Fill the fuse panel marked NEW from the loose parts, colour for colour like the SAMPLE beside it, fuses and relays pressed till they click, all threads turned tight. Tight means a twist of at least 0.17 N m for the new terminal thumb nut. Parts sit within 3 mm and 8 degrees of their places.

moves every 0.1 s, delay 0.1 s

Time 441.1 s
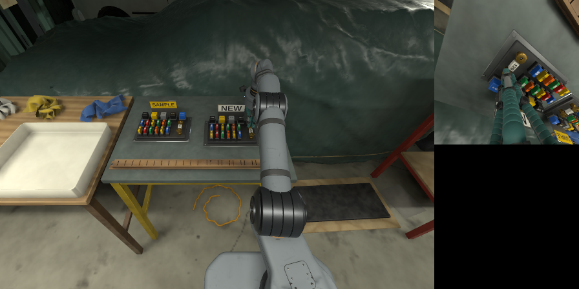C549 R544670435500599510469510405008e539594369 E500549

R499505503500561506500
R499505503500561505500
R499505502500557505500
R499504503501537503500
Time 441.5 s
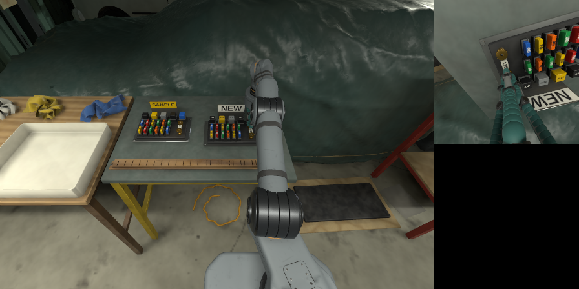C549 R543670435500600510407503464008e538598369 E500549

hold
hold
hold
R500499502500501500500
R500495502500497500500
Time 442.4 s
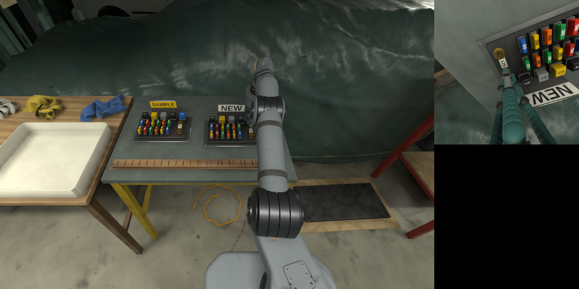C549 R543668435500600510412505452008e538597369 E500549

R500500501500441495500
R500499500500440495500
R501500500501440495500
R500500500500440495500
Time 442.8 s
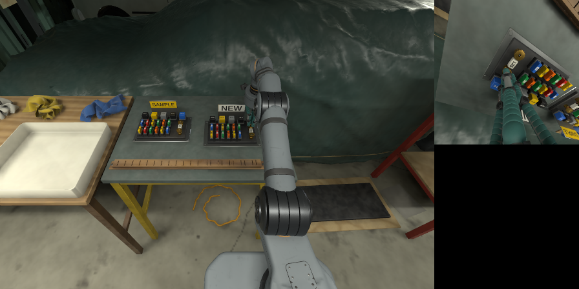C549 R543668435500600510483510402008e540593369 E500549

R500500500500440495500
R500500500500441495500
R500500500500441495500
R500500500500440495500
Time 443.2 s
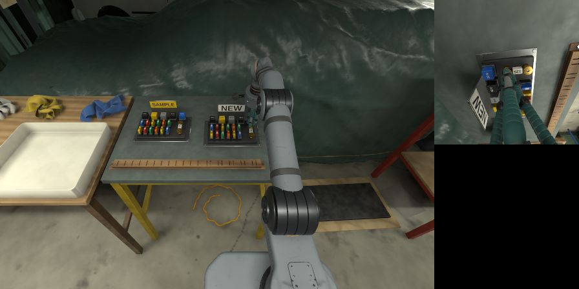C549 R543669435500599510566507425008e542591368 E500549

R500500500500440494500
R500500500500440494500
R500500500500440495500
R500500500499440495500
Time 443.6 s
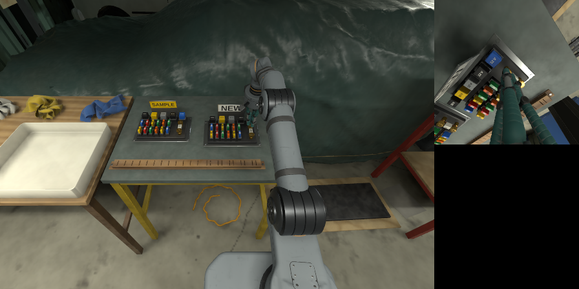C549 R543668435501599510600499505008e543591368 E500549

R500500500499440494500
R499501499500440494500
R500501499500440495500
R501500499500441495500
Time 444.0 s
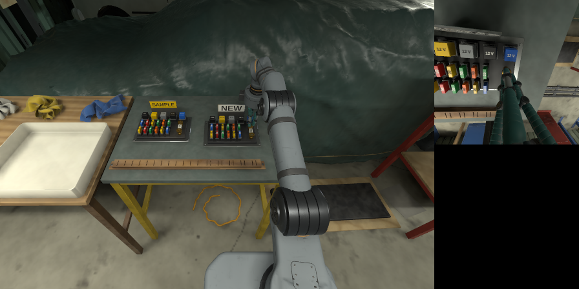C549 R543669435500599510558491581008e544592368 E500549

R501500500500440495500
R499501500500444495500
R500505500500465496500
R500509500500491499500
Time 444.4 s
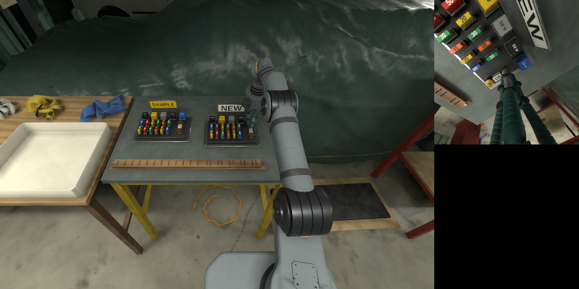C549 R543669435500599510475490596008e545592368 E500549

R500507500500523502500
R500505501500548504500
R499505501499559505500
R499505501499561506500
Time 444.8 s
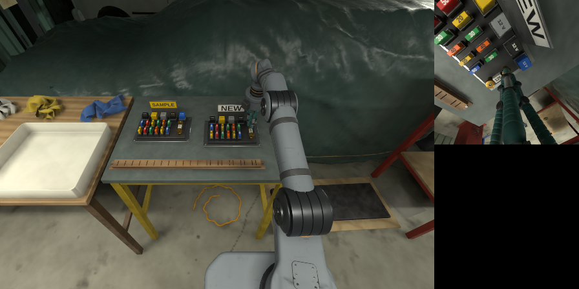C549 R543670435500599511498489599008e545592369 E500549

R499505501500561506500
R499505502501561506500
R499505502500561505500
R499505502500561505500
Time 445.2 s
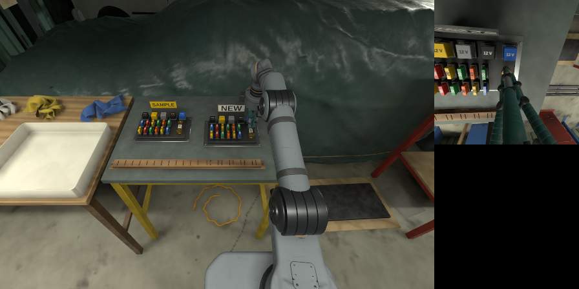C549 R543670435500599510577494563008e544592369 E500549

R499505502500561506500e500501501
R499505502500561506500e501502499
R500505502500561506500
R499505502500561505500
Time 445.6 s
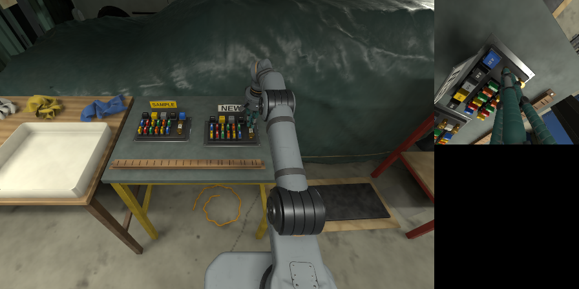C549 R543670435500600510598502480008e543592369 E500549

R498505502500561505500
R498505502501561506500
R499505503501561506500
R500505503500561505500
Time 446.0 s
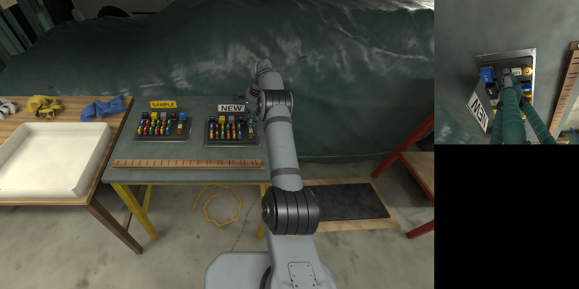C549 R543670435500600510545509411008e542591369 E500549

R499505503500561505500
R499505503500561505500
R499505502500561506500
R499505502500561506500
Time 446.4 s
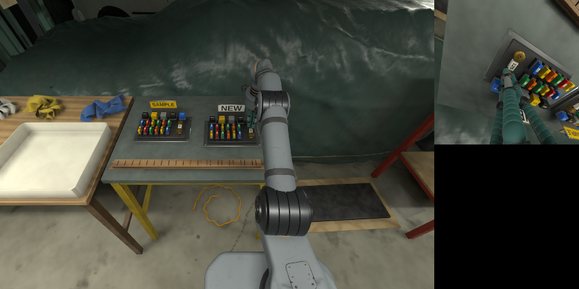C549 R543670435500600510459509409008e540593369 E500549

R498505502500561505500
R498505502500557505500
R498505502500537503500
hold
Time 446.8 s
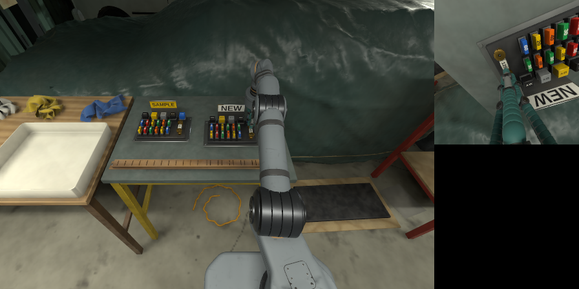C549 R544670435500600510404502473008e538596369 E500549

hold
hold
R499499502
R499495502501497500500
